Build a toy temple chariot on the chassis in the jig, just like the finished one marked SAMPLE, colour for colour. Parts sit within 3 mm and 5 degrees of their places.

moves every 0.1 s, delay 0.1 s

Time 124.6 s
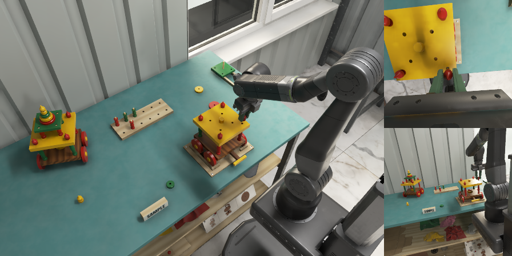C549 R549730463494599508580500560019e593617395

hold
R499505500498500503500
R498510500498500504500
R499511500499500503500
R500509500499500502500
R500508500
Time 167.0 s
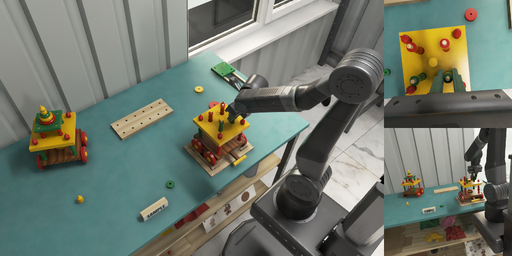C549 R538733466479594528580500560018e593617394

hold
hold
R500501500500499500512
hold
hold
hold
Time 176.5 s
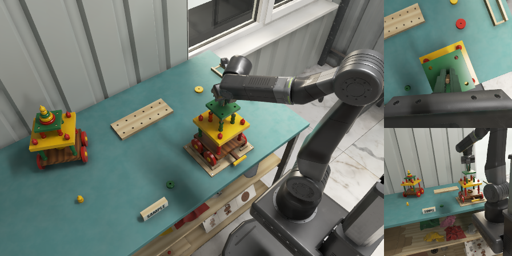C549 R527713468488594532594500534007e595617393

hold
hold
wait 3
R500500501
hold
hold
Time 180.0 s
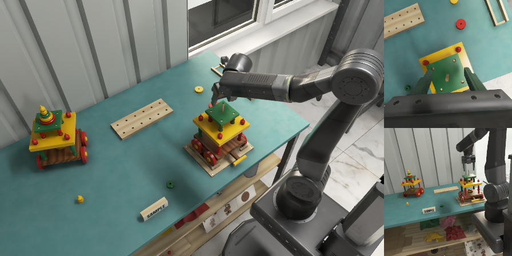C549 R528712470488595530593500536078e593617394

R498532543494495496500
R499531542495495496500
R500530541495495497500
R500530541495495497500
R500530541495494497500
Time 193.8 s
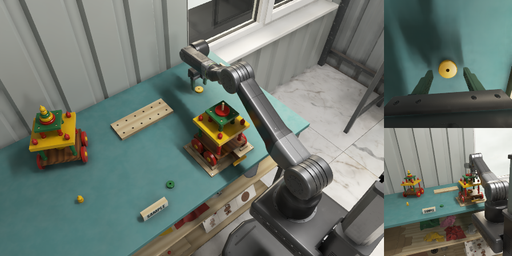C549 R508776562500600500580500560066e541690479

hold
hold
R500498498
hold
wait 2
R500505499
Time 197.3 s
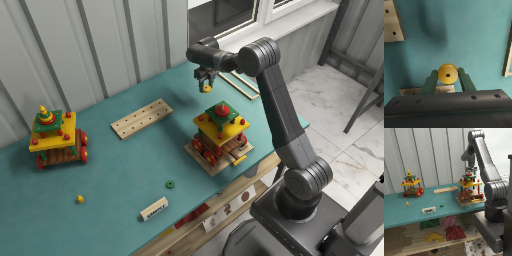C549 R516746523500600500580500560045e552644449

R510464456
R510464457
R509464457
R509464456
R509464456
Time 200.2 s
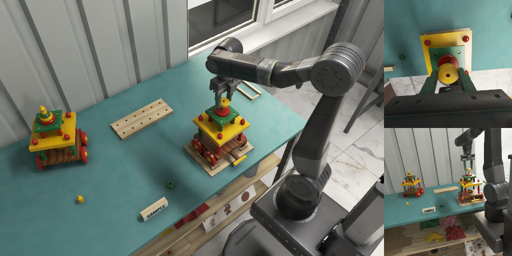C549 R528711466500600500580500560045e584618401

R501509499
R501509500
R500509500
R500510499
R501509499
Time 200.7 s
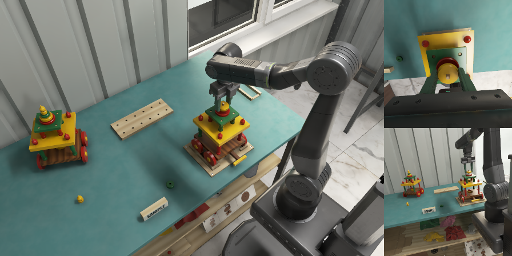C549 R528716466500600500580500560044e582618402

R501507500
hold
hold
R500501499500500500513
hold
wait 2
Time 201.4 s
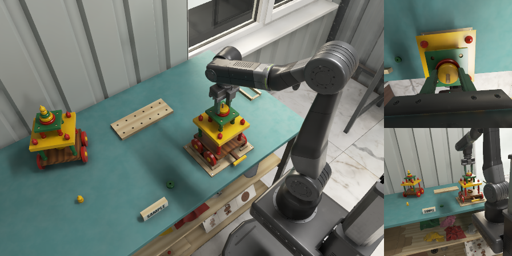C549 R528719466500600500580500560044e581619403

hold
hold
R501498500
R501491500
R500481499
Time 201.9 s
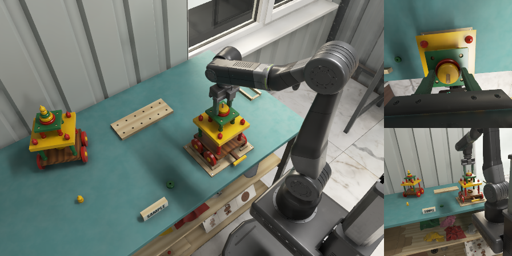C549 R528719466500600500580500560057e581619403

R497467496
R492461492500500500497
R481481482
R469507471500500500500
R463521467
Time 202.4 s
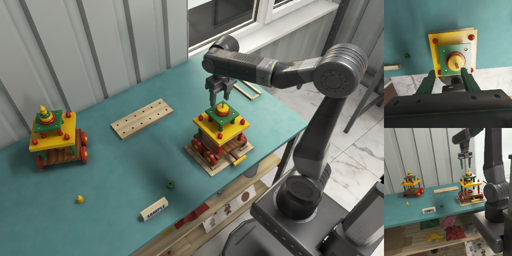C549 R522707460500600500580500560054e585618399

R464524467
R465525467
R465525467
R464524467
R464524467
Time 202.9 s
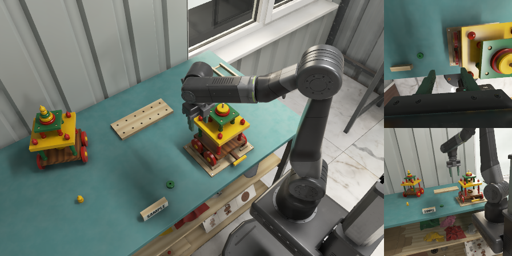C549 R502720443501600500580499560054e574620400

R464525467
R465526467
R467528469
R469532471
R474539476
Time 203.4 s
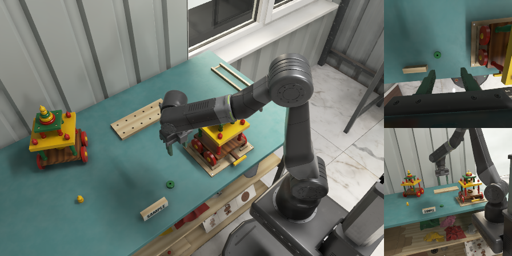C549 R483734426501600500580499560054e557624399

R481545482
R489550489
R496553495
R500553499
R501550500
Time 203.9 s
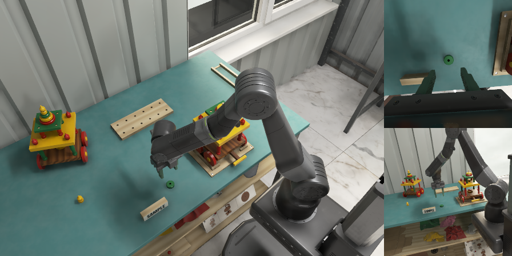C549 R475760419501600500580499560054e537634397

R501538500
R501524500
R502511500
hold
R501499500
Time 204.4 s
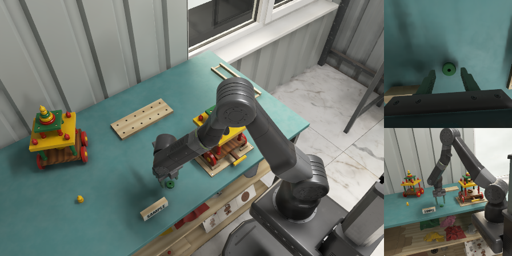C549 R475776419500600500580500560054e526642398

hold
R501500500
R502505500
R502511500
R502513501
R502513501
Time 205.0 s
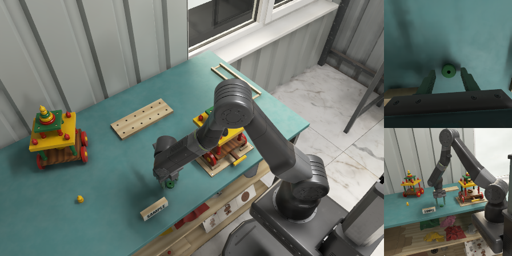C549 R475779419500600500580500560054e525644398

R502508500
hold
hold
R501499500500500500474
hold
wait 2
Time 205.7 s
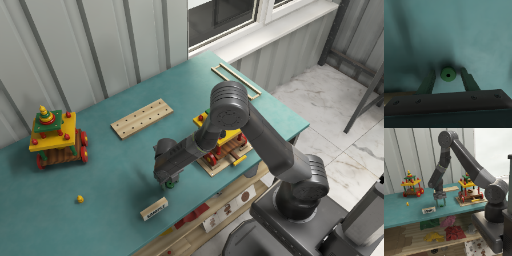C549 R475782419500600500580500560054e522646399

hold
hold
R501497500
R501490500500500501494
R501480500
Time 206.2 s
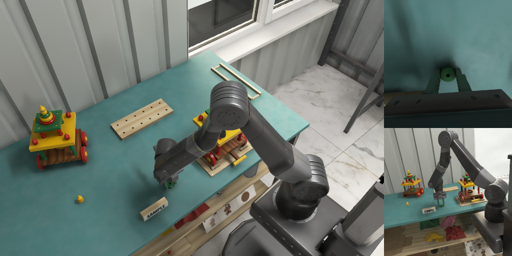C549 R475781419500600500580500560033e522646399

R502464501500500500500
R504452502
R511449508
R518452515
R525458522
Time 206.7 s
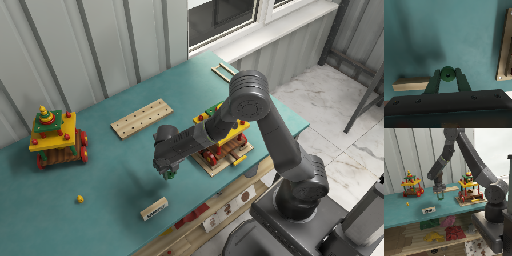C549 R478759421500600500580500560032e540632399

R529462526
R531464528
R531464528
R531464528
R532464528
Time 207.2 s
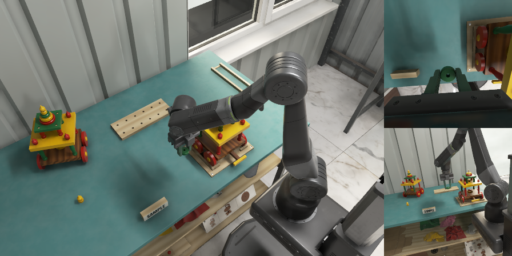C549 R492741434499600500580501560032e557624402

R532464528
R531464528
R531464528
R531464528
R531464528
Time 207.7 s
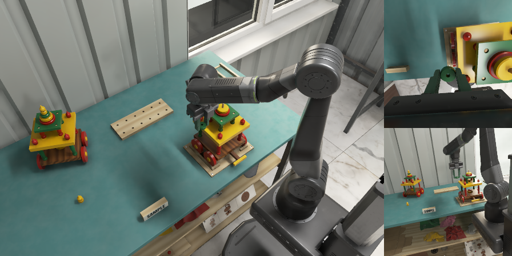C549 R511719450499600500580501560032e579619401

R531465528
R531468529
R529474528
R520492519
R510509509
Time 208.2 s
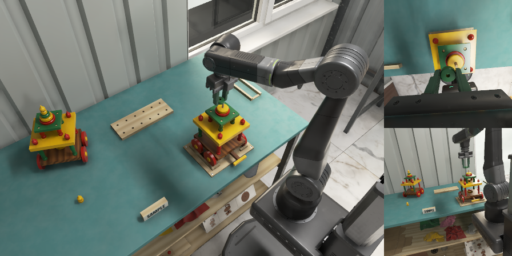C549 R526704464499600500580501560032e586618399

R503512503
hold
hold
hold
R500505499
R500511499
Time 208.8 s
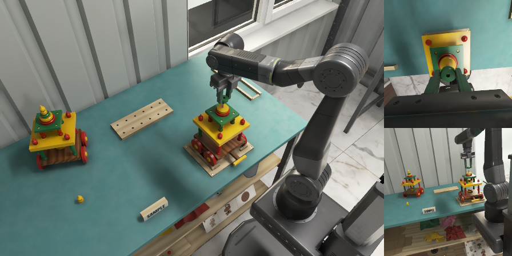C549 R528706466500600500580500560032e586618400

R500513500
R500512500
R500511500
R500510499
R501509499
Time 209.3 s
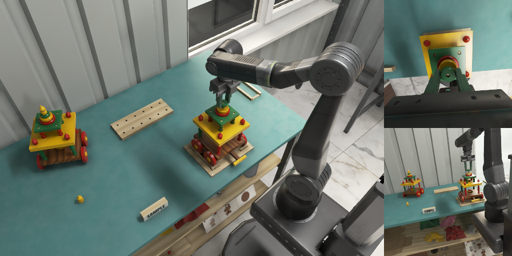C549 R528713466500600500580500560032e583618402

R501508500
R501505500
hold
hold
R500500499500500500513
hold
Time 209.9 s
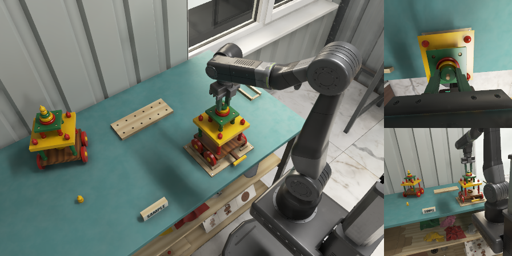C549 R528716466500600500580500560032e583618402

hold
hold
hold
hold
R500495500
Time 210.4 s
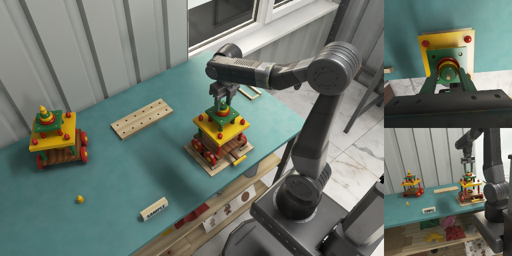C549 R528716466500600500580500560045e583618402

R500486500
R496477497501498501495
R486472493501496501500
R474481487501495501500
R461502482501495502500
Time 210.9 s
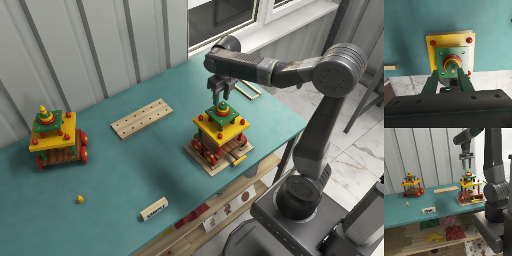C549 R523706464499600501578500563040e585618400

R454517479501494503500
R453522478501494502500
R453522478502495502500
R453521478502495503500
R453521478501494503500
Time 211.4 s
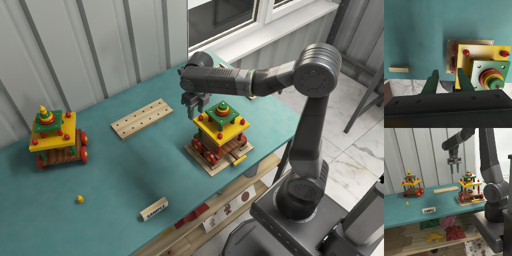C549 R499715453495600504571500570040e573620402

R453521477501494503500
R452521477501494503500
R453521478501494503500
R453521478501495503500
R453521478501495503500
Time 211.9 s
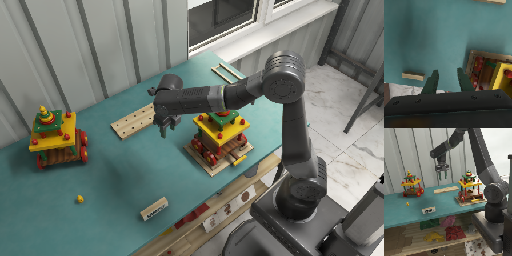C549 R472727441491599505563502578040e555626403

R453521478501494503500
R454521478502494503500
R454520478502494503500
R453520478501494503500
R453521478501495502500
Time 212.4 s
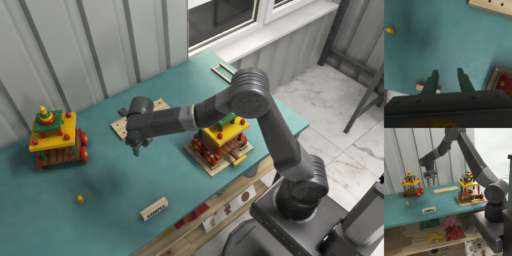C549 R446738429486599507554501584040e535636400

R454521478501495502500
R454520479501494503500
R454520479502494503500
R453520478502494503500
R453521478501494503500
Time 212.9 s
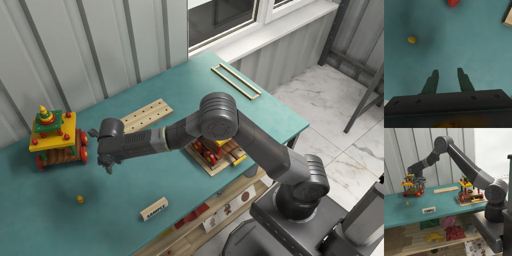C549 R421750418483598508545501589040e515652395

R453521478501495503500
R453520478501495503500
R454520478501494503500
R455520480502494503500
R465520484502495503500
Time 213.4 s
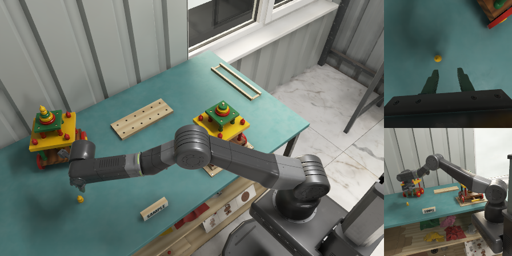C549 R395761406478597508535500594040e498677389

R480520490
R492514497
R498506500
hold
hold
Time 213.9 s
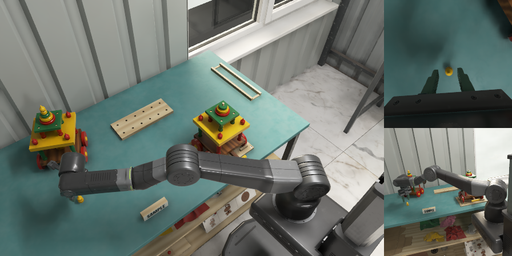C549 R386769402476597509532499595040e491696386

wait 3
R502498500
hold
R502498500
hold
hold
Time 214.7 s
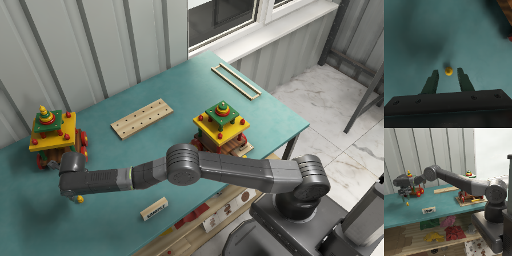C549 R386769402476597509532500595040e491695386

R503504500
R504511500
R504519500
R502524500
R501521500
R501514500
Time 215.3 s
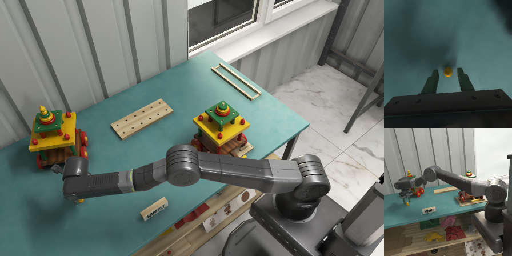C549 R387777402476597509532499595040e491697386

R502506500
R502501500
hold
R501498500499500500474
hold
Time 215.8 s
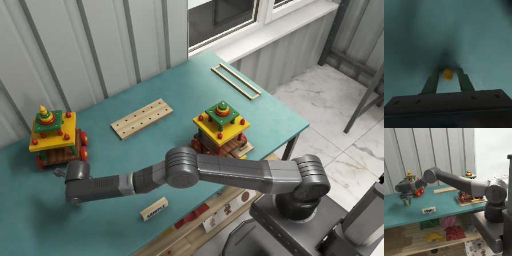C549 R387781402476597509532499595040e490699386

hold
R502499500
hold
hold
R501497500
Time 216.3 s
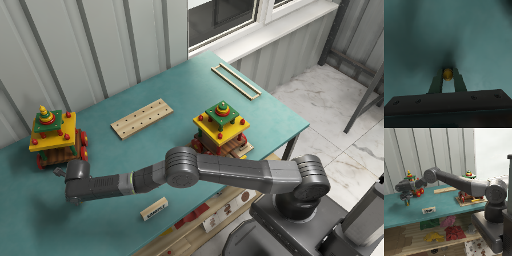C549 R387781402476597508532500595021e490699386

R502490500500500500490
R505481502500501500500
R520475509500503500500
R537474516500505500500
R545473520500505500500
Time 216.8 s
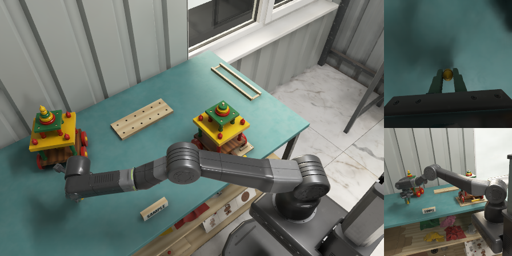C549 R390775404476597508534500594021e493691387

R547474521500505500500
R546475521500506499500
R546475521500506499500
R546475521501506499500
R546475521501505500500
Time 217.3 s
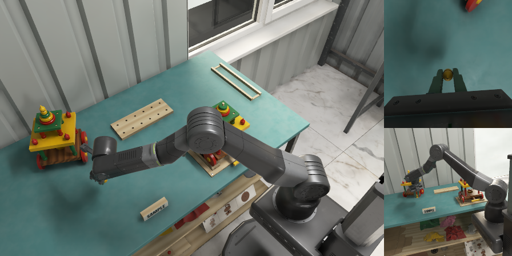C549 R415761415477597511544501590021e509660392

R546475521500505500500
R547475521500506499500
R546474522500506499500
R546475521500506500500
R546475521500506500500
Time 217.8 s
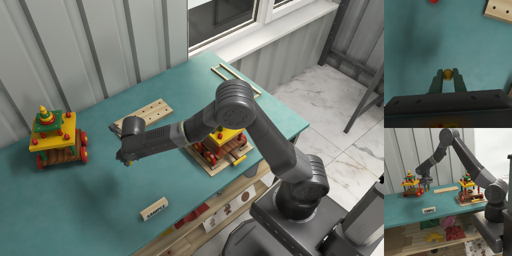C549 R439748426478597514553500585021e528641397

R546475521500505499500
R546475521500505499500
R546475521500506500500
R546474521500506500500
R546475522500506499500
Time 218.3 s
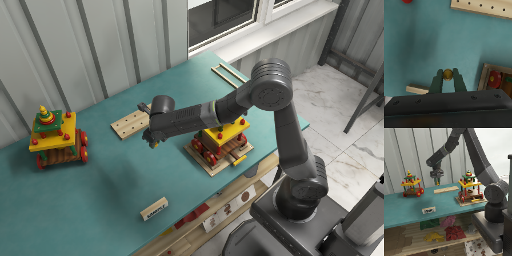C549 R464734438479597515561501579021e549628400

R546475522500505499500
R546475521500505499500
R546475521501506500500
R546475521501506500500
R546475521500506499500
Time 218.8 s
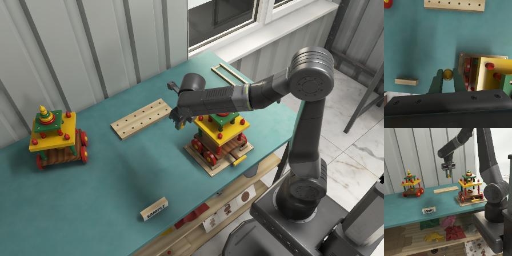C549 R489721449481597518569501572021e572620400

R545475522500506499500
R545475522500505499500
R545475521500505499500
R545476521500506500500
R542479520501506500500
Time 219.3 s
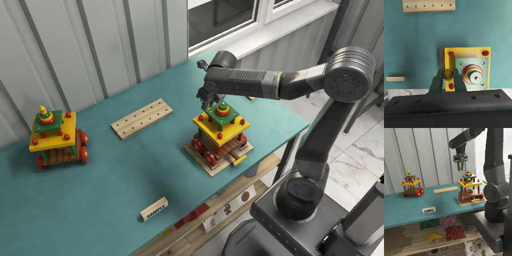C549 R514708460483597519576501565021e591617395

R530491514501504499500
R516503508
R506505504
hold
R500500500
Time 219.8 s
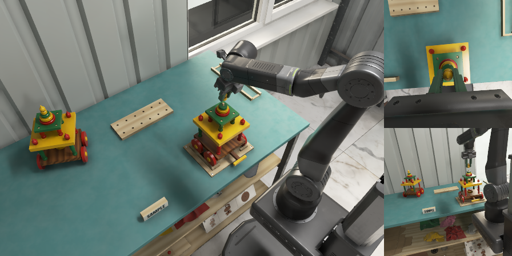C549 R528704466485597521580500560021e597617391

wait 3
R499500500
hold
hold
R500500500
hold
hold
R500506499
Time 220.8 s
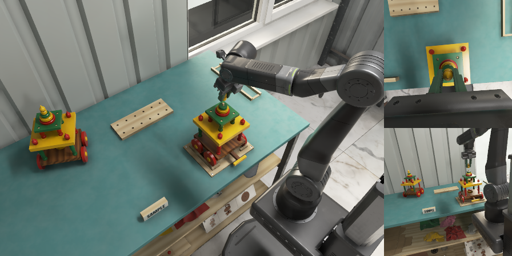C549 R527704467485597521580500560021e597617391

R500511499
R500512500
R500510500
R500509500
R500508500
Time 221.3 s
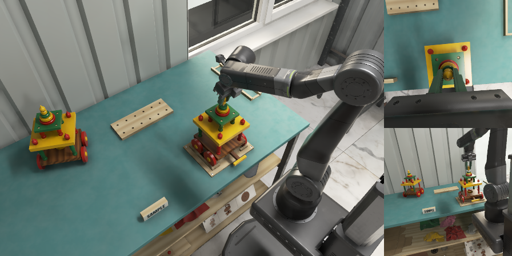C549 R527709467485597521580500560021e595617392

R500507500
R501505500
R501503500
hold
hold
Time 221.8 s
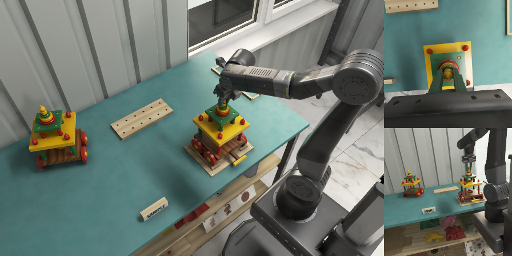C549 R527712467484597521580500560021e594617393

R500500500500500500500
hold
hold
hold
R500500500500500500512
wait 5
R500497500
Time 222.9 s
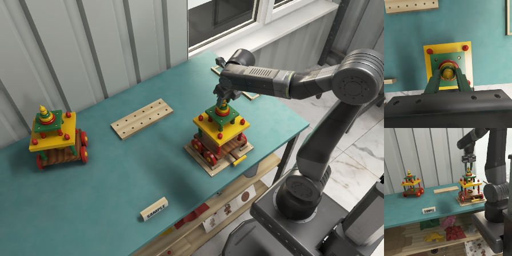C549 R527712467484597521580500560033e594617393

R501489500
R503480496499500499540
R509472489496500497540
R516471479494500496540
R525479467493500494540
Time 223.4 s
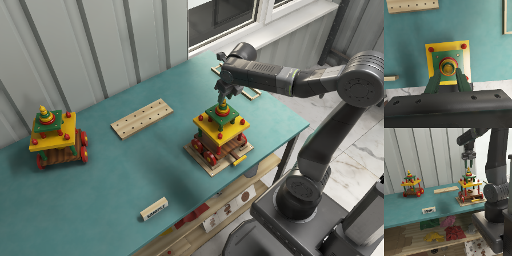C549 R529704464486597518580500560033e598617390

R532488458491500493540
R535491455490500493540
R532492460491500494539
R523494470493500495500
R514496482496500496500
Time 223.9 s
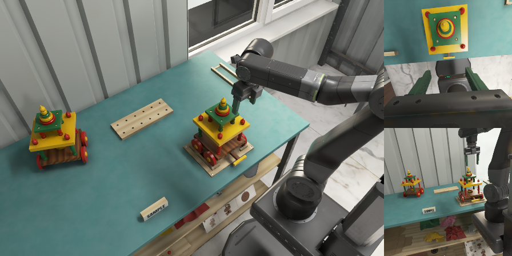C549 R546696442497600503580501560096e616620380

R506499492
hold
hold
hold
hold
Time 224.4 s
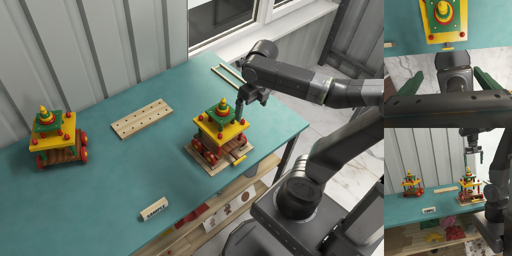C549 R548695439500600500580500560110e617620379

hold
hold
hold
hold
hold
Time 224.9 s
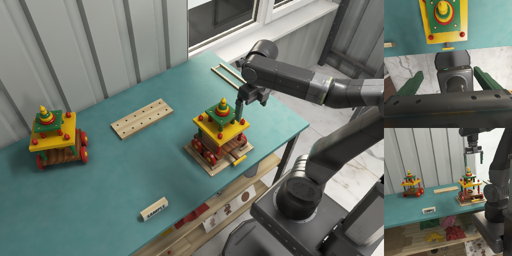C549 R548695439500600500580500560110e617620379

hold
hold
hold
hold
hold
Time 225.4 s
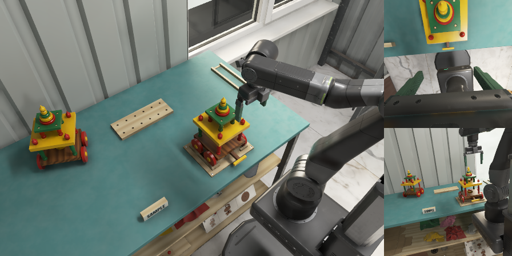C549 R548695439500600500580500560110e617620379

done
